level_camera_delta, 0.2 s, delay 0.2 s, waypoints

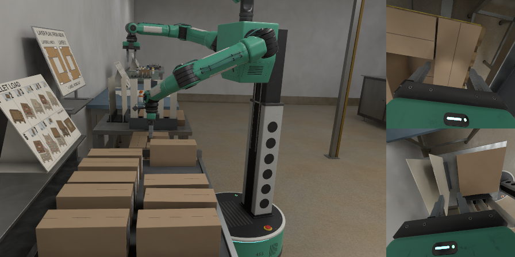R -411 108 2128, -1 100 -1, 99 1 11, 33. L -218 484 1683, -1 100 0, -10 0 100, 99. Base. Camera 1267, 1 26 97, 100 -4 0

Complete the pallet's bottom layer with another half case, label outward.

R500500500500500501500 L520437446500500500500 B500499500
